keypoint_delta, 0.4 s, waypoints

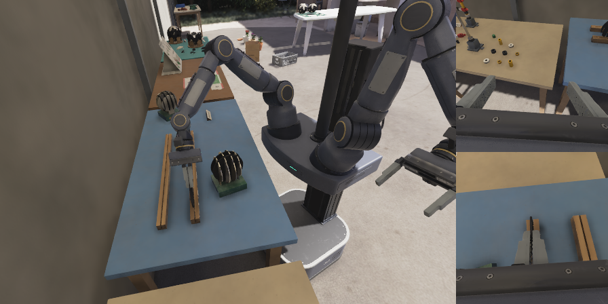R -177 569 563, 10 74 -67, -99 0 -15, 2. L 394 448 373, -79 47 -38, -37 13 92, 110. Base. Camera 694, -4 61 79, 100 7 0

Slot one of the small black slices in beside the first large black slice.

R549422522453481474462481485 L501500500499500500499500501 B500500500
